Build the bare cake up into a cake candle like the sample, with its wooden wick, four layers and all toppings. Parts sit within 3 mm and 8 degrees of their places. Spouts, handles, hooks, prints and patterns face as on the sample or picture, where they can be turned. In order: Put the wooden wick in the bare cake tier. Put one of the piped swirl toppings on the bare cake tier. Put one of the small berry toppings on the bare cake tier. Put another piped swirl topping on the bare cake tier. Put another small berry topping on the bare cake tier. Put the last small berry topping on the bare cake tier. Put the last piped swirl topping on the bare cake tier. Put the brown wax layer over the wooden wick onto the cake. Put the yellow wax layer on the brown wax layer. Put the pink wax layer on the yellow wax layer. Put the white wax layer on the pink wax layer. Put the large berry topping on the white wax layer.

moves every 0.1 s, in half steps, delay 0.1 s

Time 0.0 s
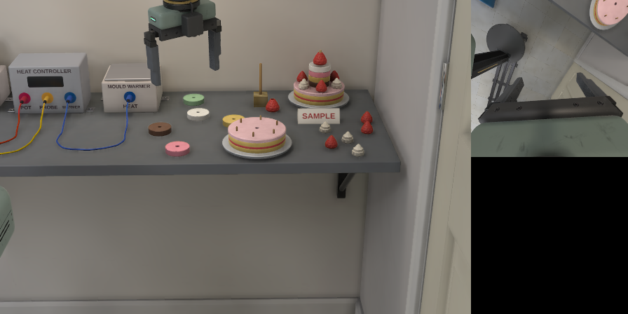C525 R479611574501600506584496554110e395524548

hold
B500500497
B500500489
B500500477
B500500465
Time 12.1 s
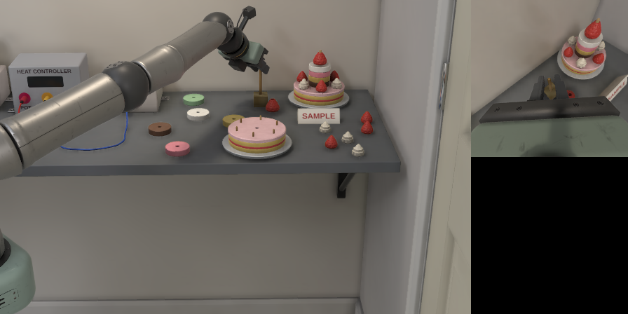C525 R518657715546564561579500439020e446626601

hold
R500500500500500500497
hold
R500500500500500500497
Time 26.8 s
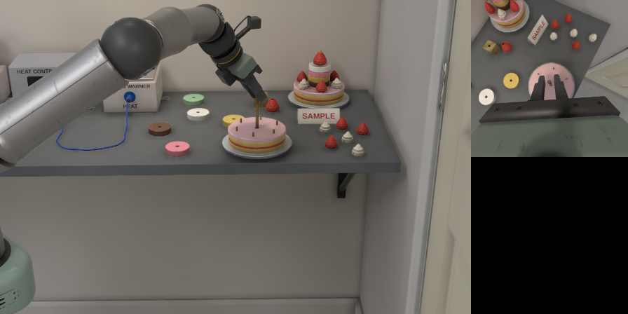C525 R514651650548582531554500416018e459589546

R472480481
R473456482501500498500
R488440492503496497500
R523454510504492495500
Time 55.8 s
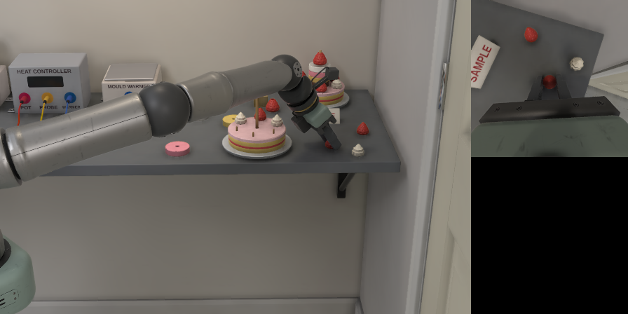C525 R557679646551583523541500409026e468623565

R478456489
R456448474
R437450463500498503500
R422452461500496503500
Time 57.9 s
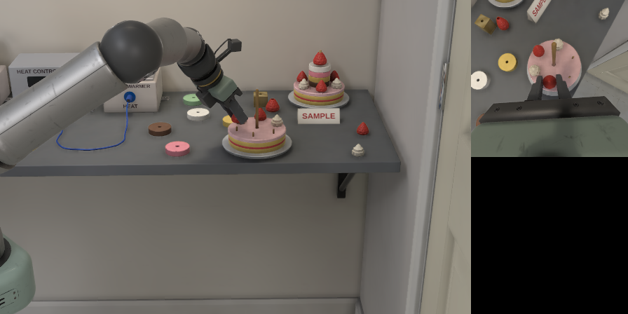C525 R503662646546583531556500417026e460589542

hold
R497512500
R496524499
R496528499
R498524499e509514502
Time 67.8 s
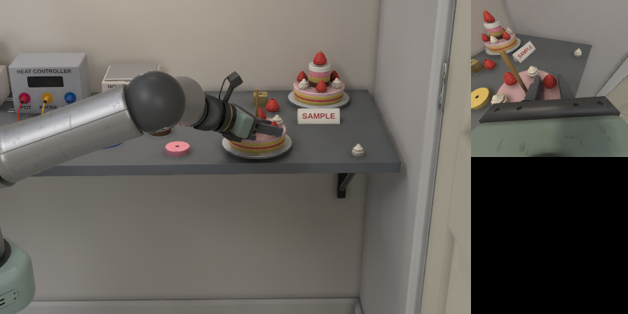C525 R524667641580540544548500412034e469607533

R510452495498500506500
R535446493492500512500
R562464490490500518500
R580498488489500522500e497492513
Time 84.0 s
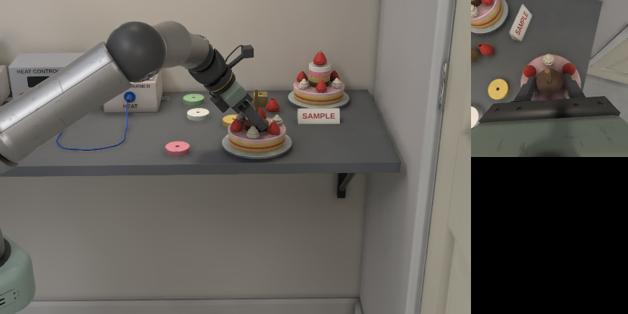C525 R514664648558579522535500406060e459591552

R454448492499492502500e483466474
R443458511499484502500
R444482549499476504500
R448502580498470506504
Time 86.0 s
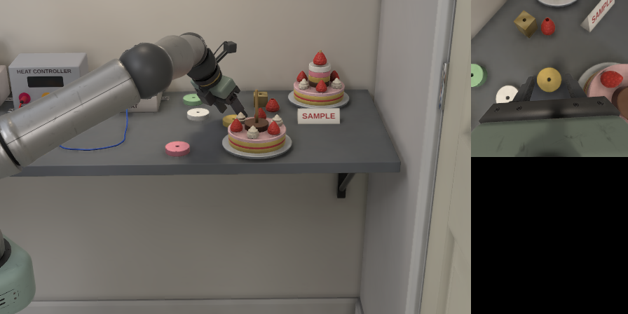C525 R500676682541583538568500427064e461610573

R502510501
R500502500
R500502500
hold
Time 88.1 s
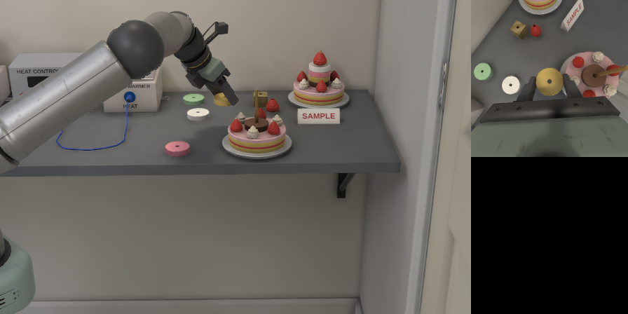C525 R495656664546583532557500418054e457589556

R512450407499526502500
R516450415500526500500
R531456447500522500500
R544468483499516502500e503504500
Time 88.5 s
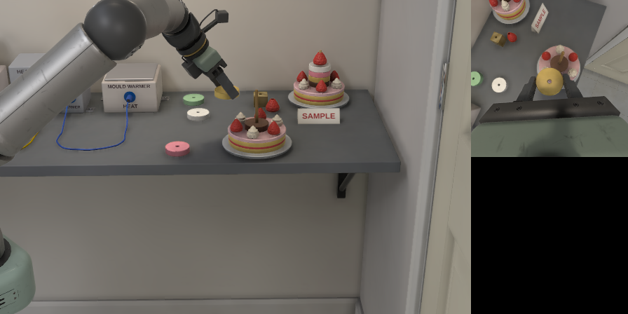C525 R498645646552583523541500409054e452579545

R534484501
R514494502500504500500
hold
hold
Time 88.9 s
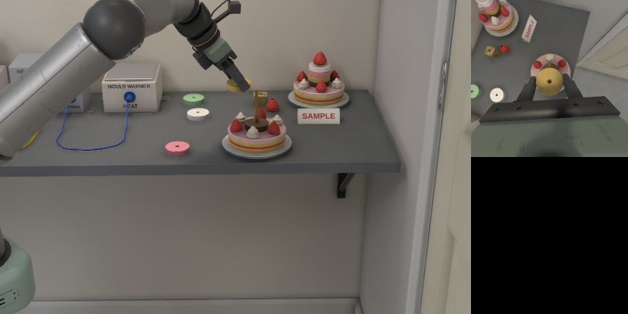C525 R504641645552583520535500406054e453581546

hold
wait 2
R520500507
R539502513
R543508514
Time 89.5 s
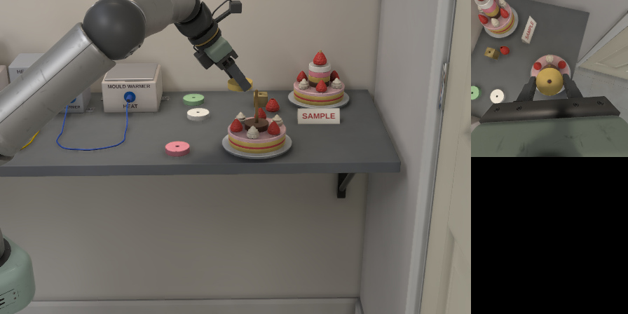C525 R507641646552583520535500406054e454583549

R538510512
R522514509
R509520502
R500530500
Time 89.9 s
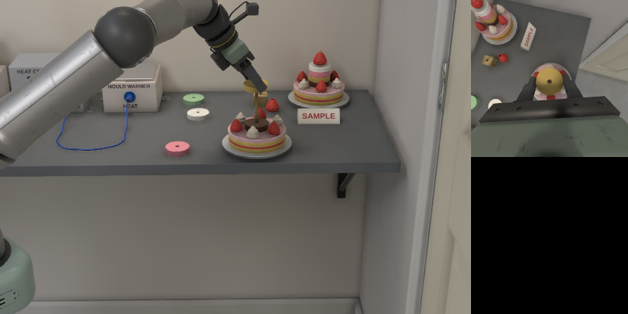C525 R514644648552583520535500406054e456587551

R499542502
R500548503
R502550501
R500550503e514522502
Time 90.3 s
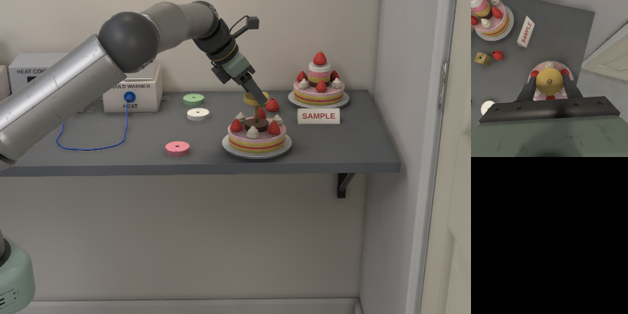C525 R514652648552583519535500406054e458589552

R500548500
R500540500
R499528502
R500514500
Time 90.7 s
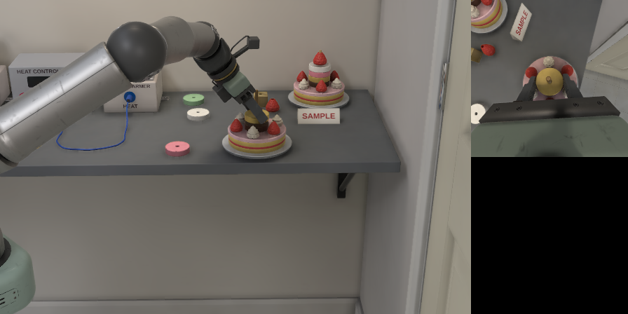C525 R514663649552583520535500406054e460593553

hold
hold
R501504498500500500507
hold
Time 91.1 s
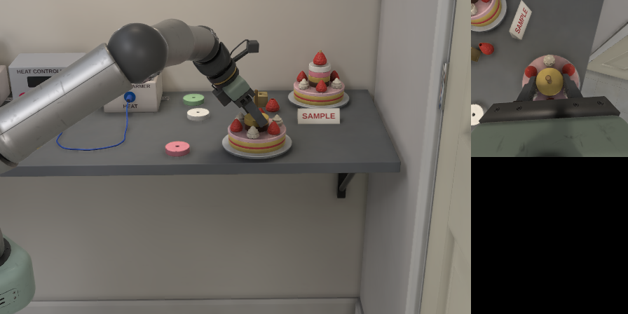C525 R514664649553583520535500406056e460593553

hold
hold
R498488499
R496468499
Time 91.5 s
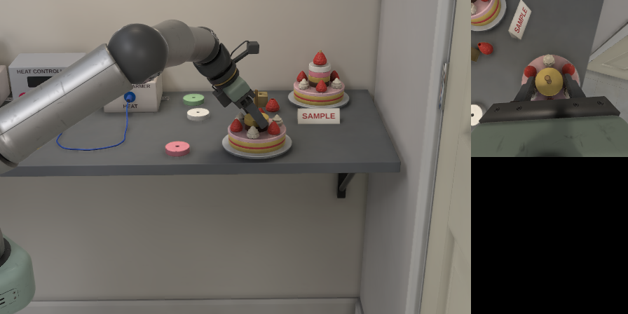C525 R514664649552583520535500406061e460593552

R476466494499494502500
R443484490498486506500
R418504484496482507500e492478466
R408516483495480509500e492482466
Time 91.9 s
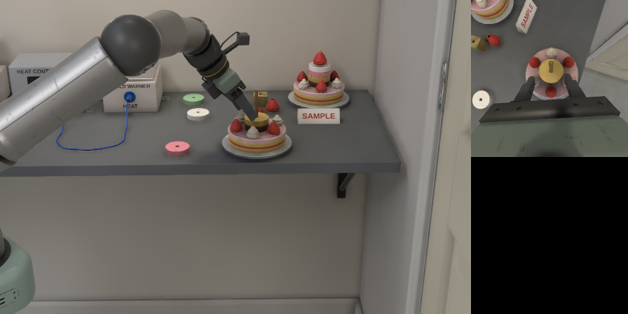C525 R503660647548585523543500410061e458588547

R405522483495478509503e492484469
R405520483495478509500e494486473
R405520483494478510500
R405524483494478510500
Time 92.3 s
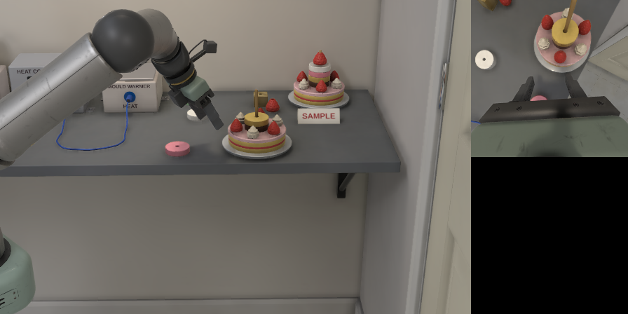C525 R482664643538588527557500418064e456584542

R413520484495480509500
R427516486495482506500
R450512490496488505500
R476506497497494503500
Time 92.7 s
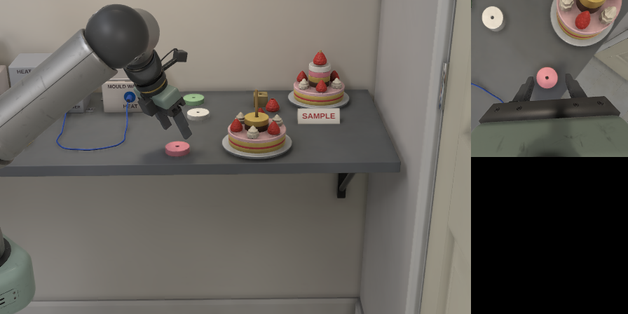C525 R466668640531591528568500426064e455582540

R493502499
hold
hold
hold
R506520508e513520509
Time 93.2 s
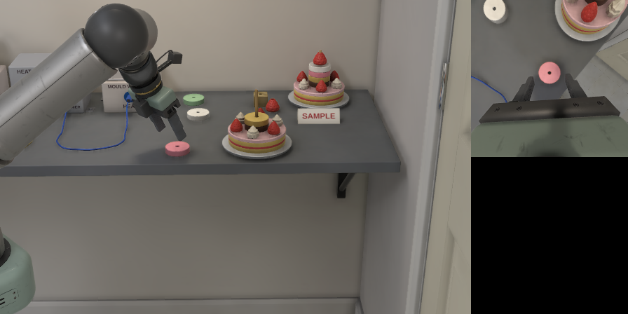C525 R465668640530591528568500427064e455582540

R512542513
R512550513
R508542509
R506528505
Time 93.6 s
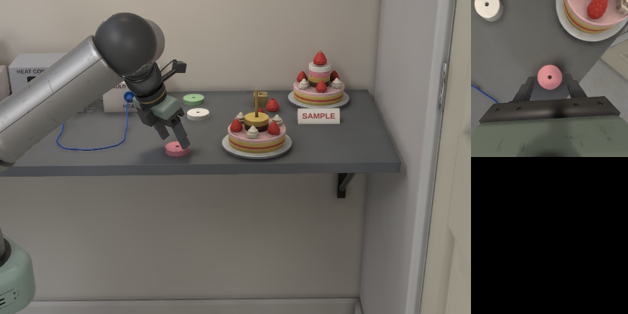C525 R467677642530591528568500427064e458588544

R503512500
R500502500
hold
R500500500500500500497
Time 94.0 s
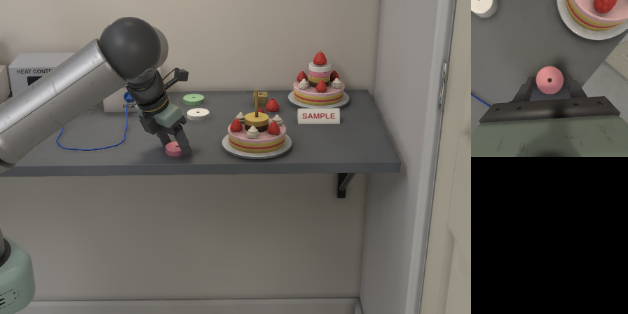C525 R467679643530591528568500427064e459589545

R500500500500500500496
R500500500500500500497
hold
R500500500500500500497
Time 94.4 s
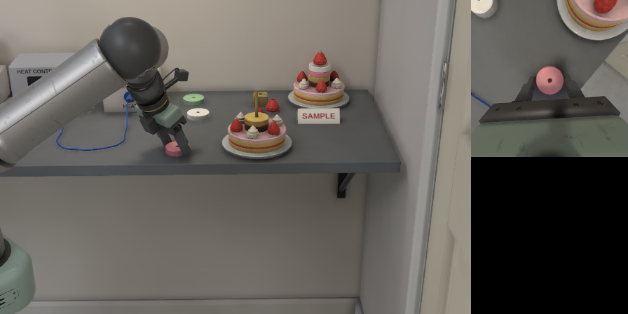C525 R467679643530591528568500427058e459589545

hold
R500500500500500500497
hold
R500496500
R503478497
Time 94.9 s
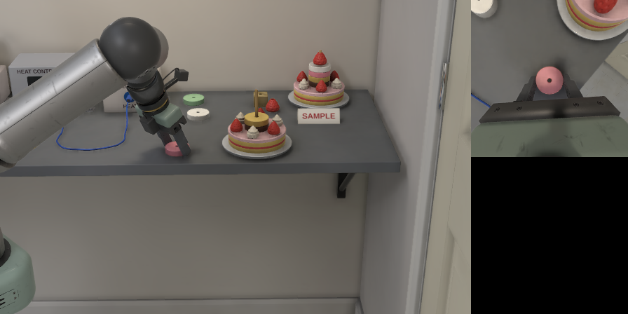C525 R467679643530591528568500427054e459589544

R511458496500502500500
R535444499500506500500e495490482
R562440502500508500500
R572440502500510500500
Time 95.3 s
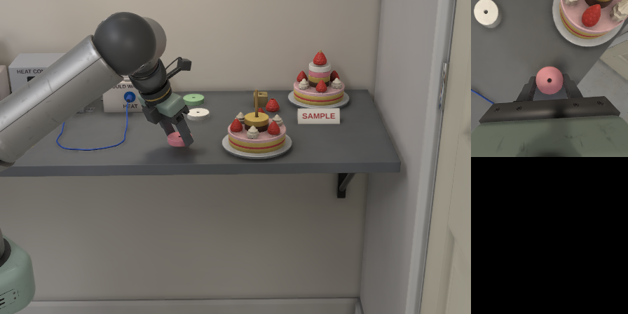C525 R473670642531591527566500425054e457586541

R571438504500510500500
R572438502500510500500
R572438502500510500500
R571438504500510500500
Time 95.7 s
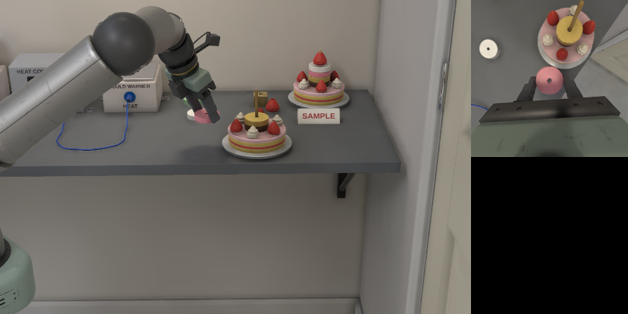C525 R489656643532592524560500420054e457586541

R571442504500510500500
R561450503501508498500e505510515
R546460503501506498500
R528476501
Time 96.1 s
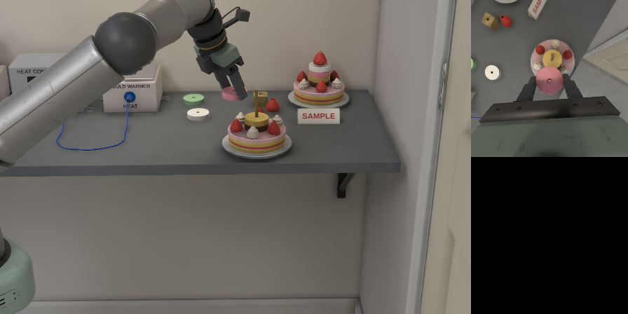C525 R502645643533592523555500417054e458587544

R510492501498502499500
R502498501
hold
hold
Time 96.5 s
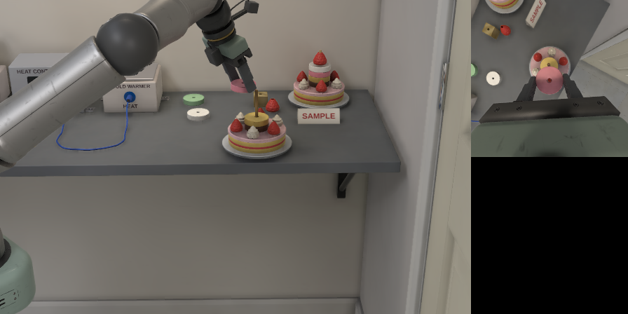C525 R505642644534592522554500416054e457587545

hold
hold
R519500512
R537502522
R534510522
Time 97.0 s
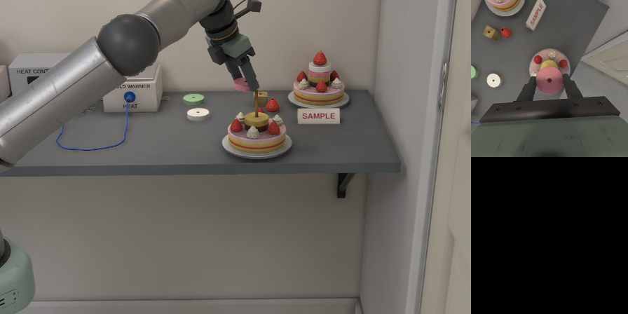C525 R510642646534592522554500416054e459590549

R522514514
R512520508501500498500
R506526502
R502536501
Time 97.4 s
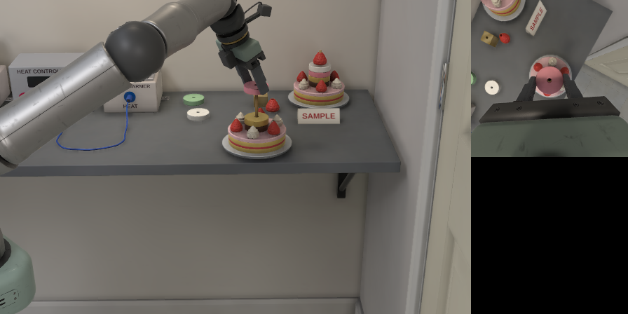C525 R513646648534591522554500416054e460592551

R502548501
R502552501
R502548501
R500540500
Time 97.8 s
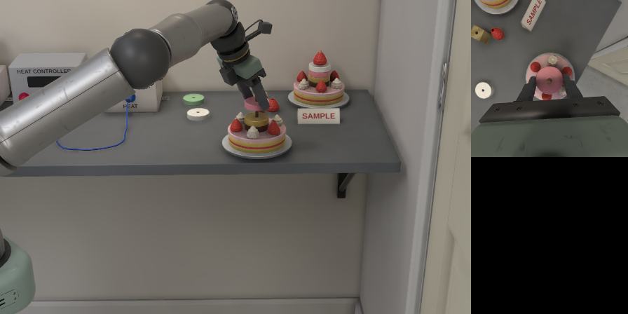C525 R513657649534591522554500416054e462596551

R500530500
R500516500
hold
hold
R500504500500500500507
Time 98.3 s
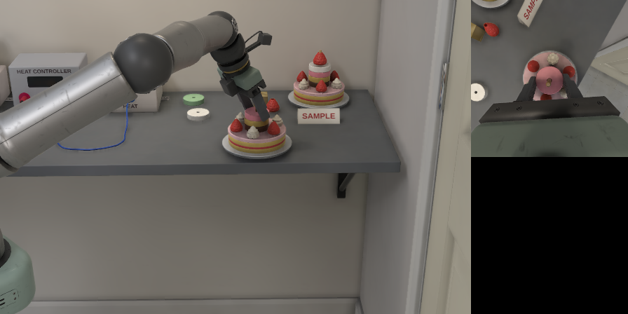C525 R513661649535591522554500416054e463597551

hold
hold
hold
R497486500
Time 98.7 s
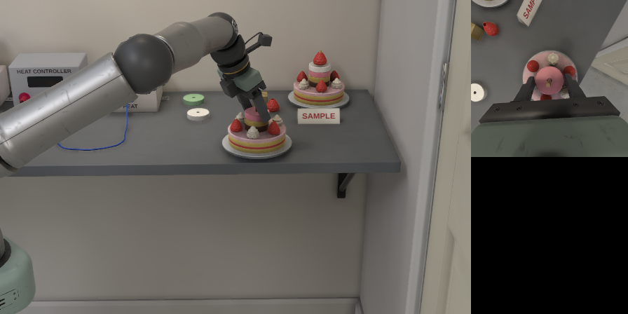C525 R513661649535591522554500416061e463598551

R494464498e497490495
R473450495500498500500
R440452495500494500500
R419474517500490500500
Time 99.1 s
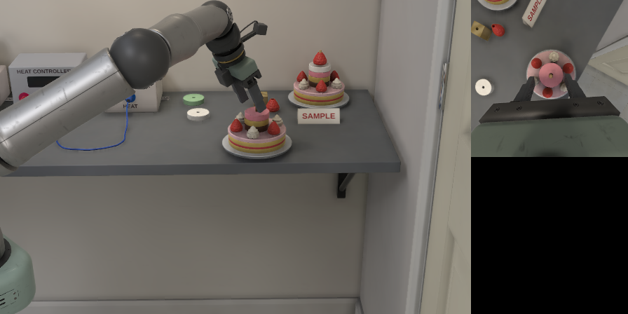C525 R506652648534591523556500417061e460592548

R421506545500490500500
R429530568501488498503
R431538575501486498500
R434540575501488498500e498524560
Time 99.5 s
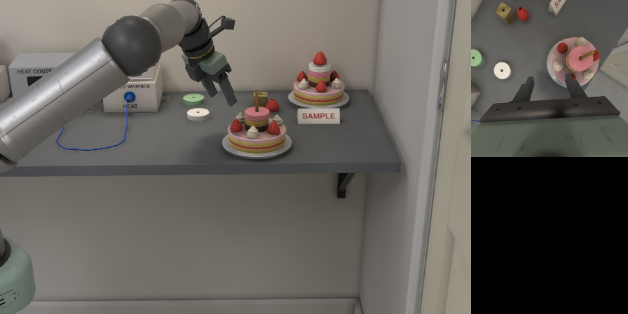C525 R490657661533591526563500422064e458591557

R434540578501488498500
R438538579501488498500
R444536584503488500500
R463530585503490500500
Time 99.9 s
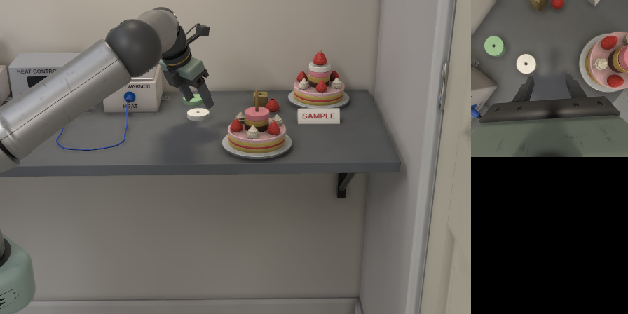C525 R476665679531590530570500428064e456598572

R485520577500492500500
R499508555
R503504527501498498500
R502500507
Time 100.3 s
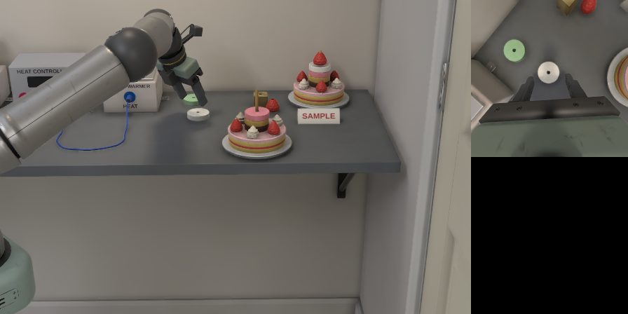C525 R475668691530590532572500431064e453604583

hold
hold
hold
R506520508
R511542515
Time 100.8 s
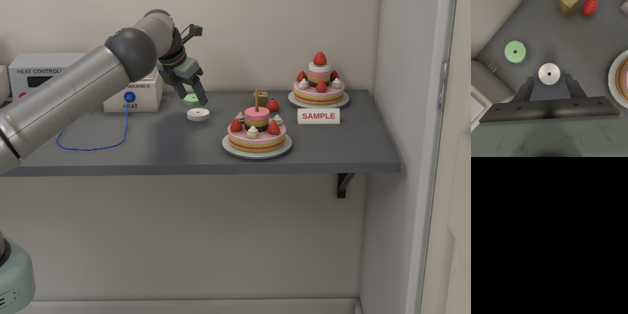C525 R475668691531590532572500431064e453605583

R511550515499500502500
R511542509
R506528505
R502512501
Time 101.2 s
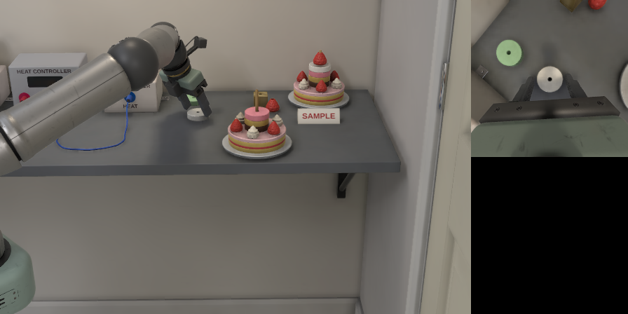C525 R477678694530590531572500431064e453610586

Re504508498
hold
hold
R500498500500500500497
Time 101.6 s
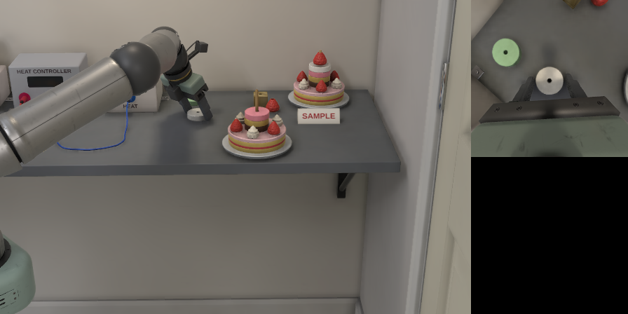C525 R477679694530590532572500431064e454612586

hold
R500500500500500500497
hold
R500500500500500500497
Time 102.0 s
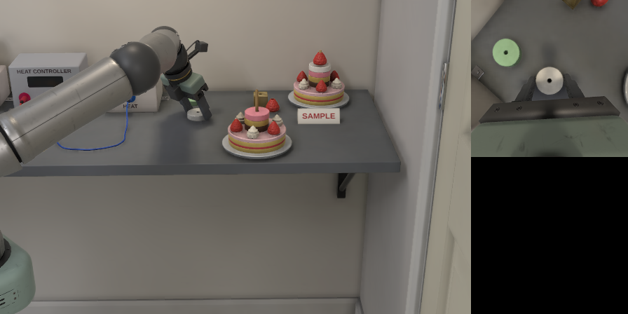C525 R477679694530590532572500431058e454612586

hold
R500500500500500500497
hold
R500496500
R502476491
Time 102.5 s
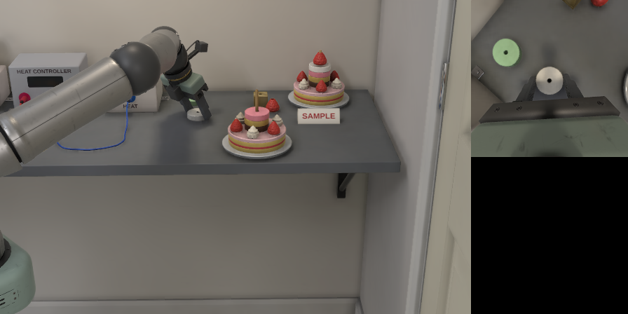C525 R477679694530590532572500431055e454611586

R507454477500502500500
R523444453500506500500
R537442434500510500500
R543442426500510500500
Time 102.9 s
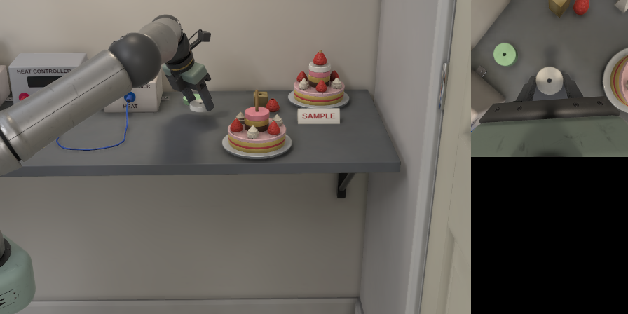C525 R482667684531590530569500428055e456603577

R543444426500510500500
R543444426500510500500
R543442426500510500500e507466437
R543442426500510500500e506470439
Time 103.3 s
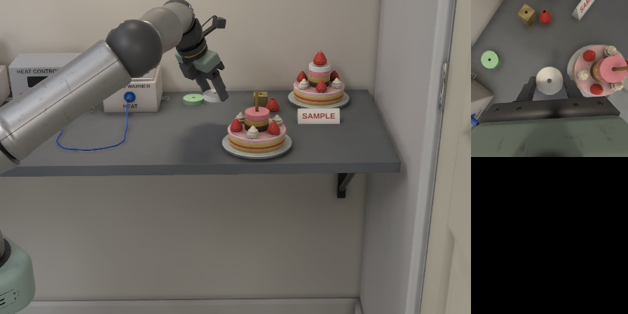C525 R492655668534590528564500423055e458594563

R543444426499512502500e500470439
R543444426499510502500e496470444
R542448428500510500500e495472445
R537466434500510500500e497482452
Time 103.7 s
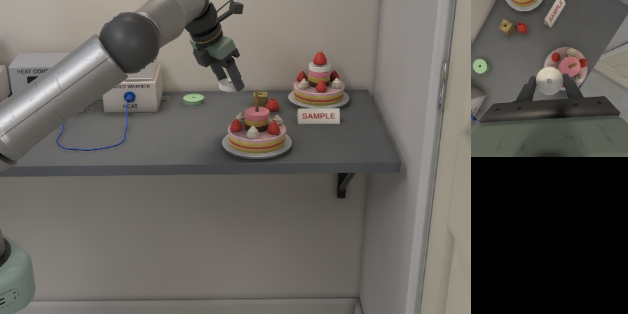C525 R501642651536590525557500418055e457587549

R531490447500508500500
R521502467500506500500
R508502488
hold
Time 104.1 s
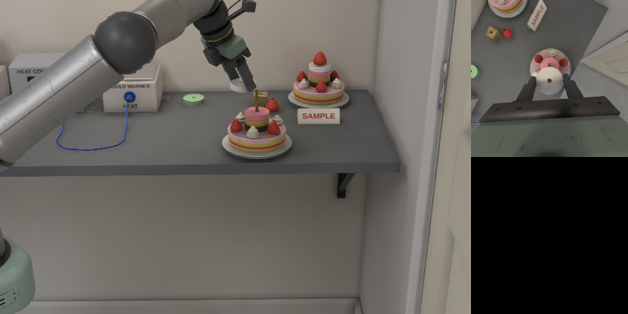C525 R505641644537590524554501416055e457586544

hold
R500500500
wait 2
R521500513
R540502524498500499500
R537512525
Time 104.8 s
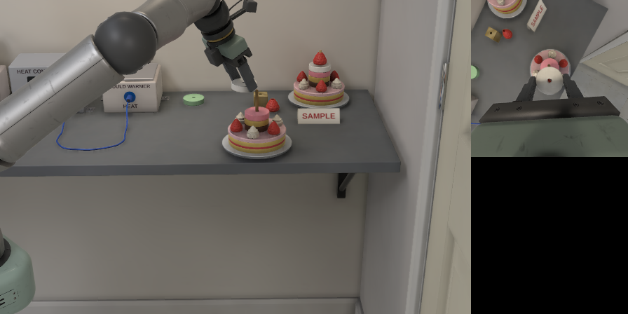C525 R509641646537590524554500416055e458589548

R523518513
R512526505
R503534503
R500544503
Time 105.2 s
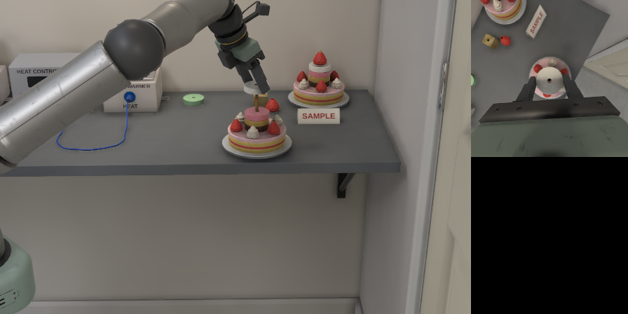C525 R513646648537590523554500416055e460592550

R502550501
R502546501
R500534500
R499516502
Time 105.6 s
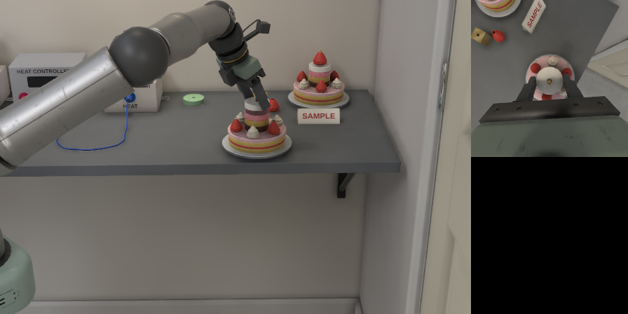C525 R513656649537590523554500416055e462595551

R500504500500500500496
R501504498500500500508
hold
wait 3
R500504500499500502510
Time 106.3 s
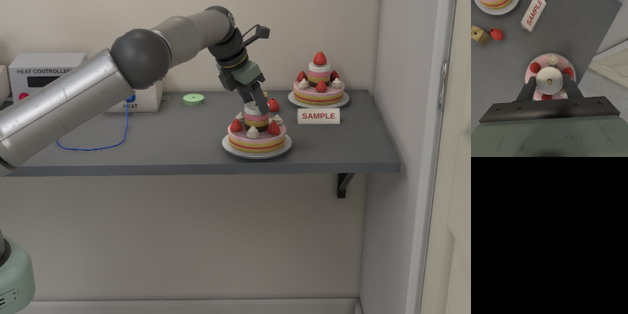C525 R513657649537590524554500416055e462595550

R500504500499500502506
R498488499
R497464497501500498500e495490493
R497438503504496495500e492482491
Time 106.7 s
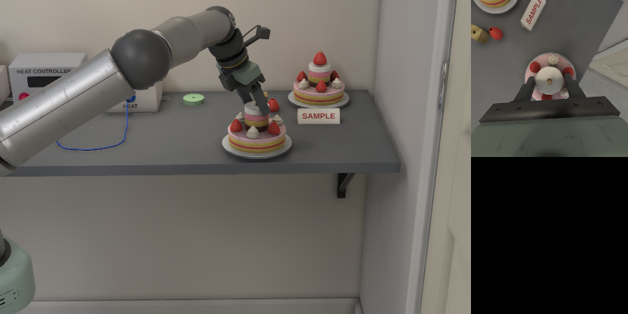C525 R513656649537590523554500416061e461594550

R501418514505490491500
R507436538508484488500
R514486569512478484500
R517528590516476482497
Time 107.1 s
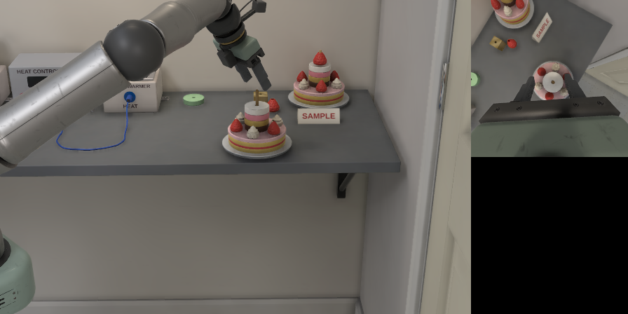C525 R514642654541586531561500421061e460593552

R519546597517476483500
R522552596517474483497
R522552596519474482500
R519552597520476483497
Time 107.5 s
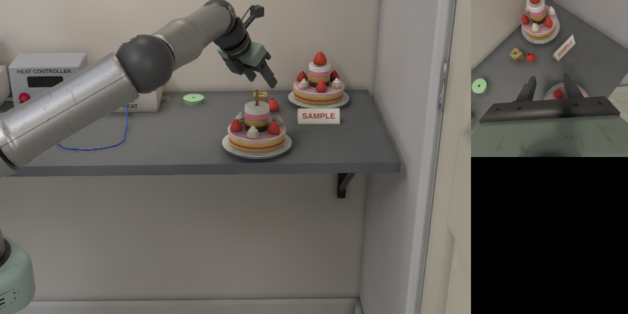C525 R519652675543575549575500434055e463605563

R519552597519476485500
R518548588519478487497
R516540575518480489500
R512528553512486492497
